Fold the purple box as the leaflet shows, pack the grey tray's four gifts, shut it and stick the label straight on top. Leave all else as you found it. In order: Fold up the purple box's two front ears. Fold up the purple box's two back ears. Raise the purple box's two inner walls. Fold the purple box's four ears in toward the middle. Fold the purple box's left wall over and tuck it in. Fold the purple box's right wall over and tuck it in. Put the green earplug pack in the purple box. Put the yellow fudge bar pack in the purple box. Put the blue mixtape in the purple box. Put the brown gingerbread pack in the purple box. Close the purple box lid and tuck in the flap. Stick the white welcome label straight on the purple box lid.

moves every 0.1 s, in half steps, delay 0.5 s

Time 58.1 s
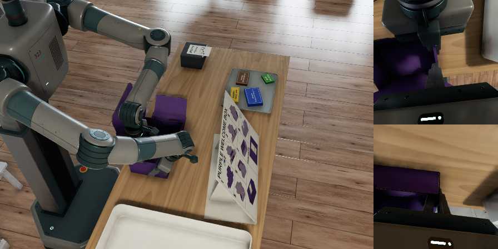C547 R449830497449585515472500404010e420731448 L440814500500600500473501404000e459734581

hold
R500492509497500501504 L496544503
L496546503
hold
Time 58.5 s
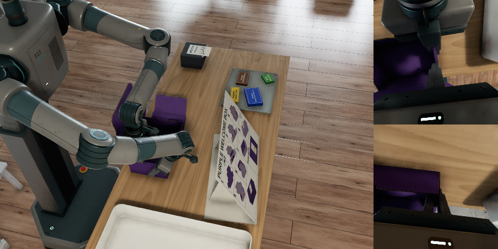C547 R449830497449585515473501404010e419731448 L440814500500600500473501404000e459734581

hold
R501492507500502500500
hold
hold
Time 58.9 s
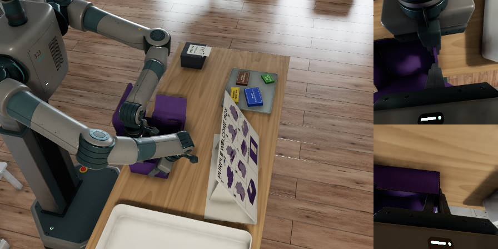C547 R449830497449585515473501404010e420730448 L440814500500600500473501404000e459734581

hold
hold
R500492509497502501510
hold
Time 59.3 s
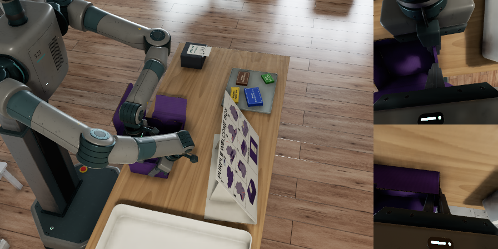C547 R449830497449585514473500404010e420731448 L440814500500600500473500404000e459735581

hold
L497544505
R501498503500500500500 L499520506503500504500e498508499
R501498503500500500490 L503474506504500509500e504484502
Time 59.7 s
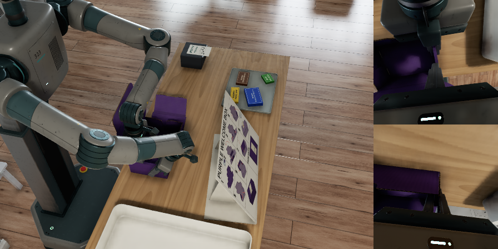C547 R449830497449585515473501404010e420731448 L440814500500600500473500404000e459735581

L514440525504500514500e514466524
R501498503 L524418556502502513500e528452558
L535424596
L539450626
